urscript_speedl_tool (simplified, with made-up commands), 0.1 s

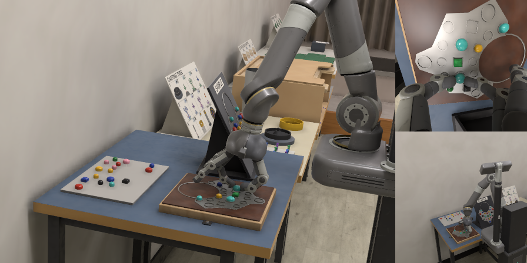R 159 641 1596, -13 99 4, -95 -14 28, 15, tips 0 -22 158, 30 110 168, 0 16 161, -30 111 167. Camera 1525, 2 29 96, 100 -8 0

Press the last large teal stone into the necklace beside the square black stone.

speedl(in_tool([0.000, 0.004, 0.007, 0.00, 0.00, 0.00]), a=5)
rq_move(255)
set_thumb([0.000, 0.014, -0.006])
set_index([0.000, 0.000, 0.000])
set_middle([0.000, -0.019, -0.015])
set_ring([0.000, 0.000, 0.000])
